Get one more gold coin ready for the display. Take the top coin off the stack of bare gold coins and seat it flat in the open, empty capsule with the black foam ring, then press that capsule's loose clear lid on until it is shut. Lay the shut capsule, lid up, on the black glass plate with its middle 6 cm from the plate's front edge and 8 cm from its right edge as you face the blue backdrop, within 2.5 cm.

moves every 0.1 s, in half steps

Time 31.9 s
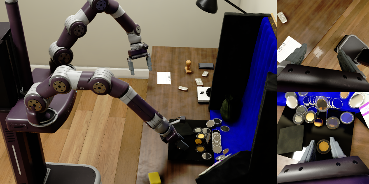C536 R555818579560578519530499405043e466729575 L505801702519590461410500457094e452698704

R498498498
hold
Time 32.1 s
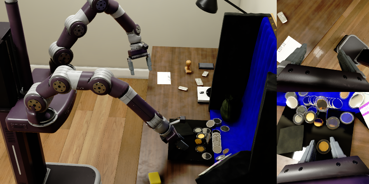C536 R555818578560578519530499405043e466729575 L505801702519590461410500457094e452698704

hold
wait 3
R496498501500500500513
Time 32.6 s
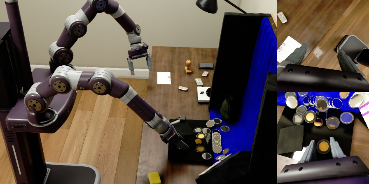C536 R555818578560578518530499405043e466729575 L505801702519590461410500457094e452698704

hold
hold
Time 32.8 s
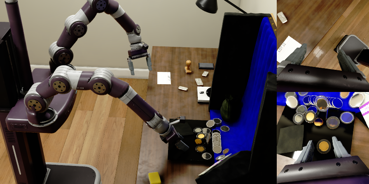C536 R555818579560578518530499405056e466729575 L505801702519590461410500457094e452698704

hold
R498498498500500500504
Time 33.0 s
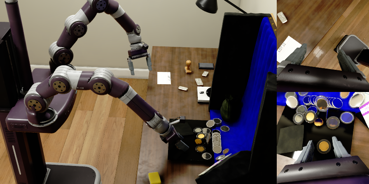C536 R555818579560578518530499405056e466729575 L505801702519590461410500457094e452698704

R493486497
R487466496502502500504
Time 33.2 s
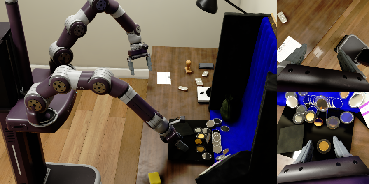C536 R554817578560578518530499405060e466728575 L505801702519590461410500457094e452698704

R472444491
R453430487500500500504
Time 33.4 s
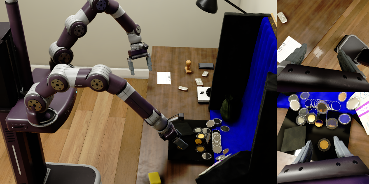C536 R552811578560578518529500404064e463723575 L505801702519590461410500457094e452698704

R435426482500500502500
R427428479
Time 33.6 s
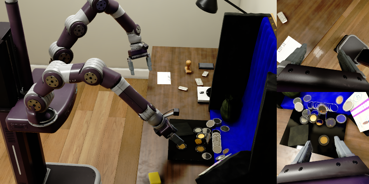C536 R546803576560578518529500404068e457715574 L505801702519590461410500457094e452698704

R433438480
R444452484
